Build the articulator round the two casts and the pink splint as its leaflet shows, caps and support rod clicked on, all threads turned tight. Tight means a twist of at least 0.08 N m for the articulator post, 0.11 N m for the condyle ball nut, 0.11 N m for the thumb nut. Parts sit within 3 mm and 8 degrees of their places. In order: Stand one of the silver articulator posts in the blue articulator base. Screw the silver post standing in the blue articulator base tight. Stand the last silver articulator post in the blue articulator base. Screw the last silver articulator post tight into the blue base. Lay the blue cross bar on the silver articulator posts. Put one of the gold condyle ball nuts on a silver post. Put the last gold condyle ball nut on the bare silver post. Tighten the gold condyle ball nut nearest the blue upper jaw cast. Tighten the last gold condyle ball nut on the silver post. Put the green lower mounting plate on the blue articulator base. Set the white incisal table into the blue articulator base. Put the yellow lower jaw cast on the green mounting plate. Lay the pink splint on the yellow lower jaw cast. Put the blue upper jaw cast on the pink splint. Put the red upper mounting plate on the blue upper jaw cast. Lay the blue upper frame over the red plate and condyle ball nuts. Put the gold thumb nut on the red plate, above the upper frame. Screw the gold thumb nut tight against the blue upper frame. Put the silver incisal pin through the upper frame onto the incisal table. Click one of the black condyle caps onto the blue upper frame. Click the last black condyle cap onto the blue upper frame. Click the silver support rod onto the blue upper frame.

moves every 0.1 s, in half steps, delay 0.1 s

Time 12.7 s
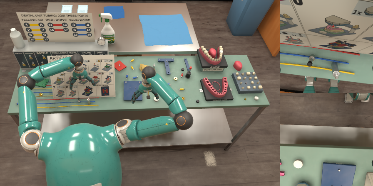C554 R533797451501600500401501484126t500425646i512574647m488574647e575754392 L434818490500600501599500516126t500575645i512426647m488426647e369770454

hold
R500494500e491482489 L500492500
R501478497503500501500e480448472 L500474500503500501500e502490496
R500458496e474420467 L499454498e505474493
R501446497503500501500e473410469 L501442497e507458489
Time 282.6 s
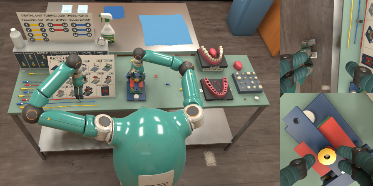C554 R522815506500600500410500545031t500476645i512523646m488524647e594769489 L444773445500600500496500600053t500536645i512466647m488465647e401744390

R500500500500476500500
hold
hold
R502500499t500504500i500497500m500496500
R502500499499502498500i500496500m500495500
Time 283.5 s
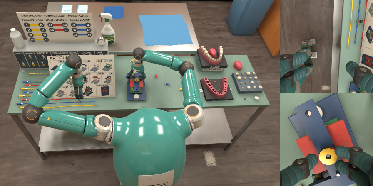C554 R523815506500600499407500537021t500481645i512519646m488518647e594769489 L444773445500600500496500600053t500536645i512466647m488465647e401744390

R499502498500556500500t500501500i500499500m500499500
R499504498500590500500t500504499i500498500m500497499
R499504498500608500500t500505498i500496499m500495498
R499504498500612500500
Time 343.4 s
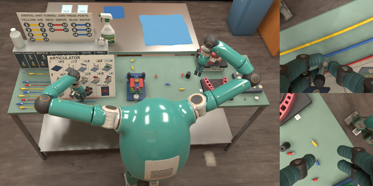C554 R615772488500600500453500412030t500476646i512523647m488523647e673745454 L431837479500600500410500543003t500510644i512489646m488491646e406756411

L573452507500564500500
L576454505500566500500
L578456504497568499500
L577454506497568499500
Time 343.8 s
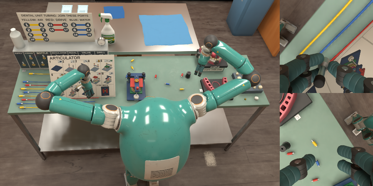C554 R615772488500600500453500412030t500476646i512523647m488523647e673745454 L447826480500600500441500580003t500510644i512489646m488491646e407756418

L576454507500566500500
L575456506500566500500
L577456506499568498500
L577462514499566498500e523502572
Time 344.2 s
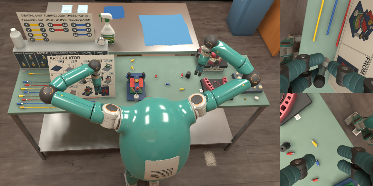C554 R615772488501600500453500412030t500476646i512523647m488523647e673745454 L466815482500600500493500600003t500510644i512489646m488491646e409758430

L575468519500566500500
L575474526500566500500
L576480533499566498500
L574488541499566498500
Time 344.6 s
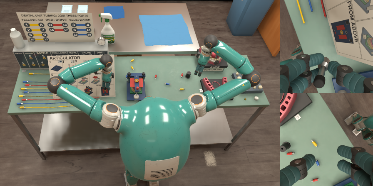C554 R615772488501600500453500412030t500476646i512523647m488523647e673745454 L482810487500600500542500591003t500510644i512489646m488491646e416759447

L572494546499566498500
L573498551500568500500
L574500552502566499500
L574502552502566499500
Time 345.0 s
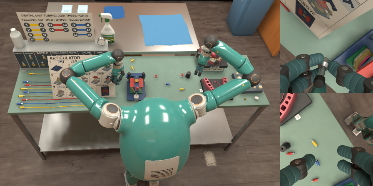C554 R615772488501600500453500412030t500476646i512523647m488523647e673745454 L496810497500600500576500565003t500510644i512489646m488491646e429763465

L574500552500568500500
L574500552500568500500e570500554
L573500551501566497500
L563500545501558497500
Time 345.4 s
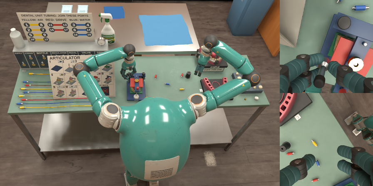C554 R615772488501600500453500412030t500476646i512523647m488523647e673745454 L512810508500600499598501520003t500510644i512489646m488491646e445764477

L549500534502546499500
L528500521502526499500
hold
L500500500
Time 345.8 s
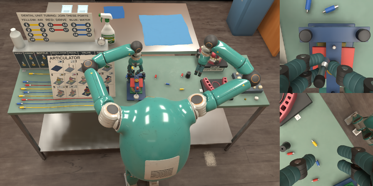C554 R615772488500600500453500412030t500476646i512523647m488523647e673745454 L519810513500600500600500498003t500510644i512489646m488491646e452764480

hold
L503502501501500502500
L516512512496502509500e533486513
L526522522491500517500e563478522
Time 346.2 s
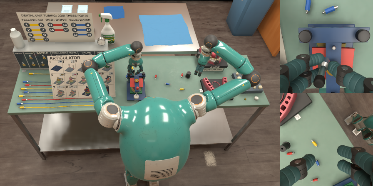C554 R615772488501600500453500412030t500476646i512523647m488523647e673745454 L521812514495600498600505498003t500510644i512489646m488491646e455763481

L524526521493500516500e557488518
L514526513496500509500t500488495i500512495m500510495e534500511
L504520502e513508506
L500504500
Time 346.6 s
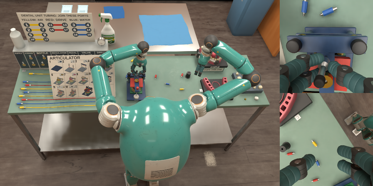C554 R615772488500600500453500412030t500476646i512523647m488523647e673745454 L523816516489599495599511498003t500510644i512489645m488491646e463762484

hold
hold
L500506500502500496500
L500512500505500493500
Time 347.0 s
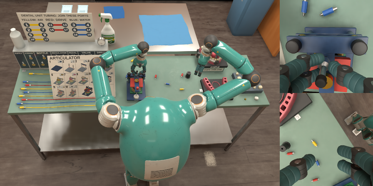C554 R615772488500600500453500412030t500476646i512523647m488523647e673745454 L524816516490599496600510498003t500511645i512489645m488491645e462763484

L499516498
L500514500
L500510500
hold
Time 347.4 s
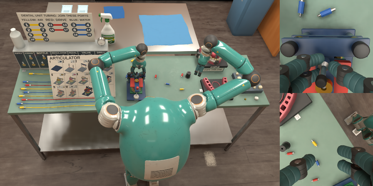C554 R615772488500600500453500412030t500476646i512523647m488523647e673745454 L523819516493600497600507498003t500510645i512489645m488491645e461764484

hold
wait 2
L500502500
L500504500
hold
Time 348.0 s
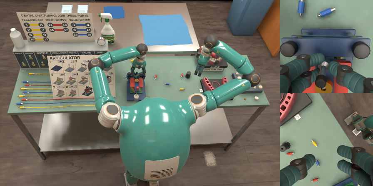C554 R615772488500600500453500412030t500476646i512523647m488523647e673745454 L523819516493600497600507498003t500510645i512489645m488491645e461764484

L500504500m500509496
hold
hold
L500502500t500480489i500518491m500515493
L500500500t500473484i500523488m500520490
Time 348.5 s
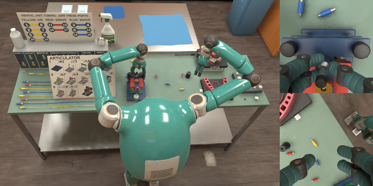C554 R615772488500600500453500412030t500476646i512523647m488523647e673745454 L523819516493600497600507498002t500510644i512490645m488491645e461765484

hold
L500502500i500523488m500520490
L500506500
L500508500
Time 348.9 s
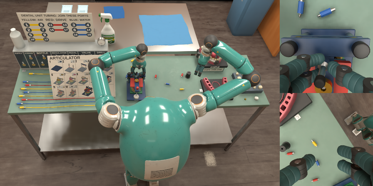C554 R615772488500600500453500412030t500476646i512523647m488523647e673745454 L524819516493600497600507498001t500509644i512490645m488492645e461765484

L500510500
L498514501
L498516501
L497518499
L497518499
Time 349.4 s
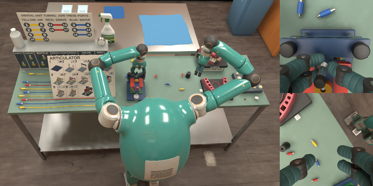C554 R615772488500600500453500412030t500476646i512523647m488523647e673745454 L524820516493600498600507498000t500508643i512489645m488495644e461765484

L498518501t500474484i500522490m500520490
Li500523489m500515492
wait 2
Lt500487494i500512496m500507497
Lt500501500i500501500m500500501
Lt500502500i500499500m500498500
Lt500503500i500498500m500497500
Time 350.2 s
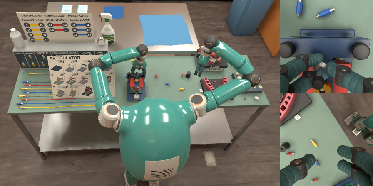C554 R615772488500600500453500412030t500476646i512523647m488523647e673745454 L524820516493600498600507498000t500509643i512487646m488496644e461765484

Lt500503500i500497500m500495500
Lt500508502i500493501m500488502
Lt500511503i500491501m500484503
L497506502t500513504i500490502m500481505
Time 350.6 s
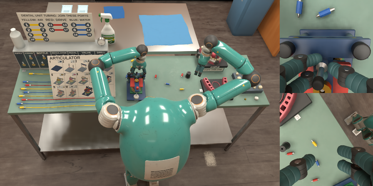C554 R615772488500600500453500412030t500476646i512523647m488523647e673745454 L524821516493600498600507498012t500517644i512484644m488492642e461765484

L496478500499500498500t500506502i500490503m500479506
L494444501501500497500t500502501i500491503m500479506
L497404499501500495500i500499501m500493502
L501382497501500495500t500499500i500504500m500504500e499426487
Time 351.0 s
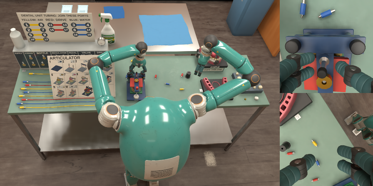C554 R615772488500600500453500412030t500476646i512523647m488523647e673745454 L523806516495600498600505498030t500521646i512475647m488473648e460760483

L502376499503500494500m500507499e501414481
L502382499503500494500i500504500m500506499e503414477
L499406498501500495500e507430480
L498432501i500501500e508454486
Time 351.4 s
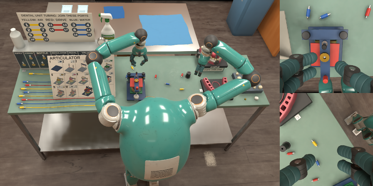C554 R615772488500600500453500412030t500476646i512523647m488523647e673745454 L523785516499600500600501498024t500521646i512480647m488479647e460742478

L500464500499500498500
Lm500501500
hold
hold
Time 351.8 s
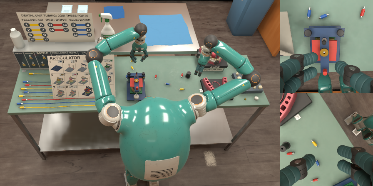C554 R615772488500600500453500412030t500476646i512523647m488523647e673745454 L524780516500600500600500498023t500521646i512480647m488480647e461740478

hold
hold
hold
hold
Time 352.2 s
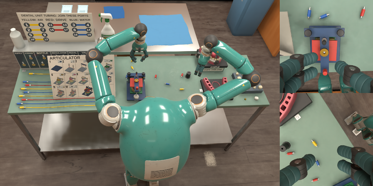C554 R615772488500600500453500412030t500476646i512523647m488523647e673745454 L524780516500600500600500498023t500521646i512480647m488480647e461740478

hold
hold
hold
hold
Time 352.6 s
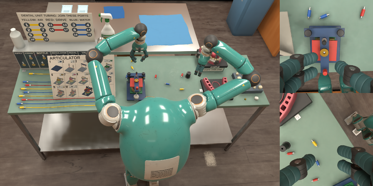C554 R615772488500600500453500412030t500476646i512523647m488523647e673745454 L524780516500600500600500498023t500521646i512480647m488480647e461740478

done
